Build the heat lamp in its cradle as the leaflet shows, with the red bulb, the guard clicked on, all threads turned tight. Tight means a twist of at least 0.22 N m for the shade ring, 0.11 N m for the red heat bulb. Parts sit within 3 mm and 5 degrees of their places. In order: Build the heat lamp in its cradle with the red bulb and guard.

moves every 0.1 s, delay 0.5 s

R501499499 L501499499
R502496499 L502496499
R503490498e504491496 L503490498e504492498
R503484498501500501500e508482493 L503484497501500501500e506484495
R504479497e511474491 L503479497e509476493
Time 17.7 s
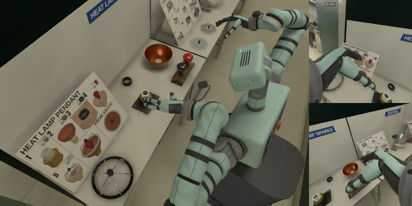C556 R577647448419556483484506598081t513490603i518589604m503590605e674653467 L506647356465553577593513534081t513510603i518411604m503411605e520659268

R504475498e512469488 L504475497e513470492
R502471499e512466485 L502471498e517466492
R501475500e510468486 L500474500e516468492
R500479500e509471489 L500479500e514471493
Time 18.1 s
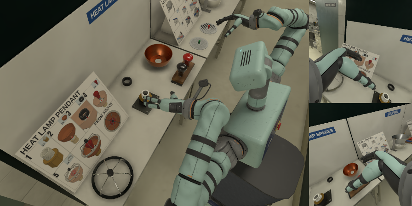C556 R577643448418555484483505598081t513490603i518589604m503590605e675649465 L506643356464552578593513534081t513510603i518411604m503411605e522655266

R500480500e508472490 L500480500e513472493
R501479500e508472489 L500479500e514471494
R501478500e508472488 L501478499e515470494
R501480500e507472490 L502480499e514472495
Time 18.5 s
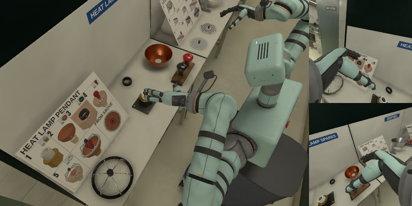C556 R578632447418555484483504599081t513490603i518589604m503590605e680635459 L507632355464552578593513534081t513510603i518411604m503411605e529641263

R501480499e506472490 L501480499e513471495
R500479500e506471489 L500479500e515469496
R500480501e506472489 L500480500e514470497
R501481500e505473490 L500480500e513471497
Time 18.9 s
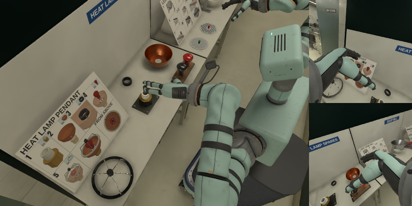C556 R578623447418555484483505599081t513490603i518589604m503590605e684622454 L507623355464552578593513534081t513510603i518411604m503411605e535628260

R501479500e504472490 L500478500e515469498
R500478500e503471489 L500478500e515468498
R500481500e503472490 L500482500e513470499
R500487500499500500500e503475493 L500487500e510473499
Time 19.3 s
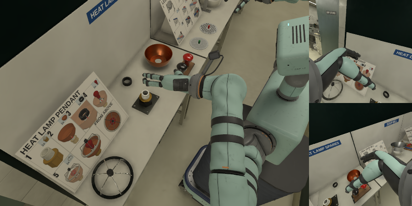C556 R578614447418555484483505599081t513490603i518589604m503590605e687609449 L507615355464552578593513534081t513510603i518411604m503411605e541615258

R499494501e501485495 L500493500499500500500e507483500
L499498500e504494501
hold
hold
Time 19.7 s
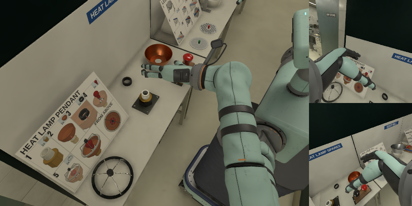C556 R577606447418555484484505599081t513490603i518589604m503590605e688597445 L506606356464552578593513534081t513510603i518411604m503411605e548601257

hold
hold
B501500504
B505501515
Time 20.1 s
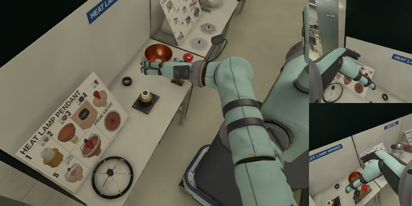C556 R577605448418555483483506598081t513490603i518589604m503590605e689593444 L506605356464553577593513534081t513510603i518411604m503411605e550597257

B511502530
B516503544
R495500502500500499500 L495500502500500499500 B519504556
B522504564
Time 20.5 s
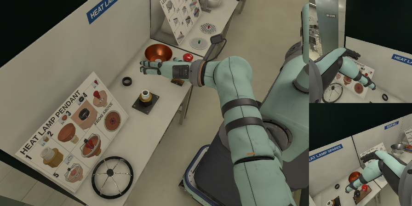C556 R576605448418555483483506598081t513490603i518589604m503590605e688593444 L506605355464553577593514534081t513510603i518411604m503411605e550597257

B524505570
B524505572
B523505569
B522504564
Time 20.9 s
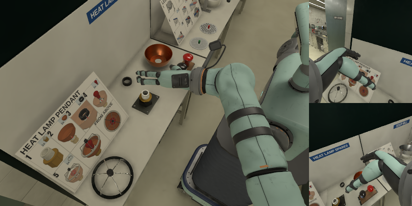C556 R559605444421555473471506595081t513490603i518589604m503590605e670593454 L501605343455553572588513546081t513510603i518411604m503411605e557597251

B519504555
B515503544
B510502530
L504498500 B505501514
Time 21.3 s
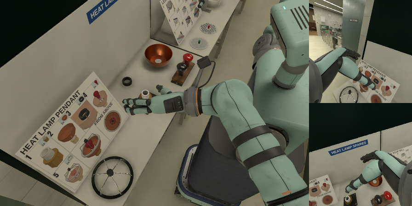C556 R530605433429556457451506587081t513490603i518589604m503590605e637593466 L494605322441553561576513563081t513510603i518411604m503411605e569597244

R505497500
hold
hold
hold
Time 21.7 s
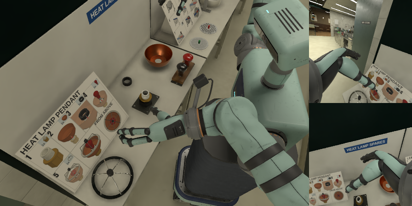C556 R513605422436556447440506580081t513490603i518589604m503590605e615593470 L492605307433553552567513573081t513510603i518411604m503411605e578597240

hold
hold
hold
hold
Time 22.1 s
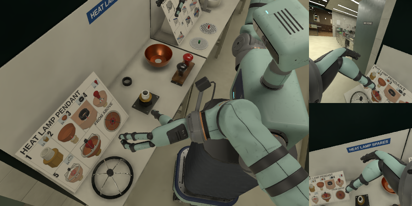C556 R514604421436555447439505579081t513490603i518589604m503590605e614593470 L494605307432553552567513574081t513510603i518411604m503411605e578597240

R503508510500502498500t500501500i500499500m500499500
R503520521500505495500t500506501i500494501m500493500
R503528529500507493500t500511501i500489501m500488500
R503532535499509491500t500515501i500486501m500488500
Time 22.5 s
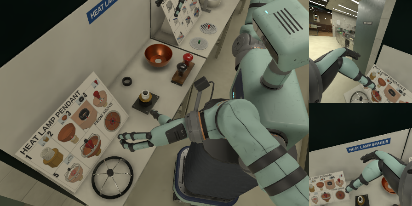C556 R513605421436556447439506579081t513490603i518589604m503590605e614593469 L493605307433553552567513574081t513510603i518411604m503411605e578597240

R504535536499510491500t500513500i500488500m500488500
R504536535499509491500t500511500i500489500m500488500e509511506
R505535536499509491500t500511500i500490500m500488500e516501496
R506535536499510491500t500506500i500495500m500495500e515496492
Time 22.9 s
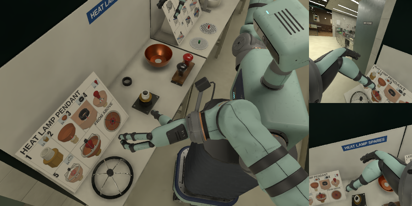C556 R514613429436559451445509583075t513495604i518583605m503583605e614598474 L493605307433553552567513573081t513510603i518411604m503411605e578597240

R505535536498510491500t500504500i500496500m500495500
R504535537498510491500t500503500i500497500m500498500
R504535537497510491500t501512498i500491499m500495499
R504535537497510491500t500501500i500498500m500499500
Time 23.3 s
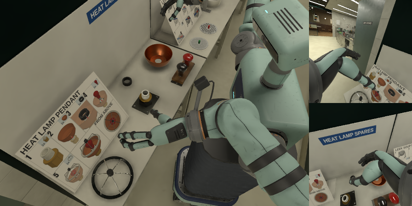C556 R515629445439566457458518589045t513510605i518568606m503568605e617604478 L493605307433553552567513573081t513510603i518411604m503411605e578597240

R504535537497509492500i500501500
R504535537496509492500i500504500
R505535537495510492500
R505536537495510493500
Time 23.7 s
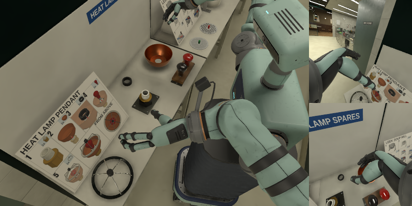C556 R517645461442573462473527593034t513516604i518562605m504564605e619602476 L493605307433553552567513573081t513510603i518411604m503411605e578597240

R504535537496510493500
R504535537495510493500
R504535537494509493500
R504536537494509494500
